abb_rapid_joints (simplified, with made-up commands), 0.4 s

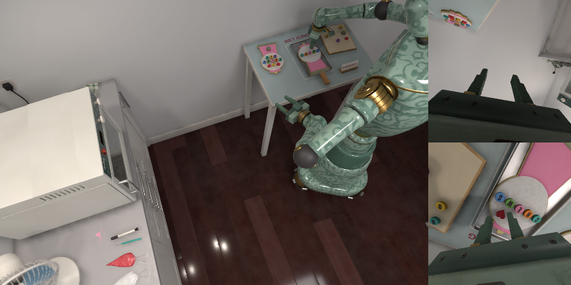R joints 56 31 -69 71 90 -96 52, 511 -226 45, 0 1 -100, -25 97 0, 32. L joints 34 74 -96 132 97 79 -85, 365 279 171, 97 -13 -19, 13 99 0, 52. Torso joints 454. Base. Camera 0 1020 1428, 34 -26 -91, -73 -68 -8
T_ROB_R: MoveAbsJ [56.3,30.7,-69.4,71.3,89.9,-96.1,51.8], v10, fine, tool0;
T_ROB_R: g_MoveTo 32.5;
T_ROB_L: MoveAbsJ [33.8,74.0,-96.2,132.1,96.8,78.6,-85.1], v10, fine, tool0;
T_ROB_L: g_MoveTo 51.9;
Set_torso [453.6];
Set_base [0.0,0.0,0.0];

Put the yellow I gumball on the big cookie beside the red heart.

T_ROB_R: MoveAbsJ [55.3,42.6,-68.0,76.1,93.4,-94.3,51.8], v300, fine, tool0;
T_ROB_L: MoveAbsJ [33.9,74.1,-96.1,132.2,96.9,78.6,-85.1], v10, fine, tool0;
Set_base [0.1,0.0,0.0];
